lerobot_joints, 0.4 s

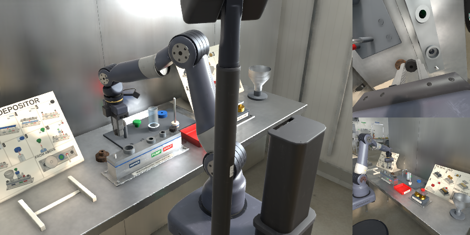R joints -17 25 82 -1 73 -68, 481 127 1041, 0 -1 -100, -100 8 0, 29. Torso joints 497. Base. Camera -495 692 1647, 67 -59 -45, -67 -74 -2
{"j1.pos": -17.1, "j2.pos": 25.1, "j3.pos": 82.3, "j4.pos": -0.8, "j5.pos": 72.6, "j6.pos": -67.9, "grip.pos": 26, "t1.pos": 497.0, "forward.pos": 0.0, "left.pos": 0.0, "turn_left.pos": 0.0}

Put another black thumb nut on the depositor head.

{"j1.pos": -28.6, "j2.pos": 20.9, "j3.pos": 88.5, "j4.pos": -0.5, "j5.pos": 70.5, "j6.pos": -57.9, "grip.pos": 18, "t1.pos": 497.0, "forward.pos": 0.0, "left.pos": 0.0, "turn_left.pos": 0.0}
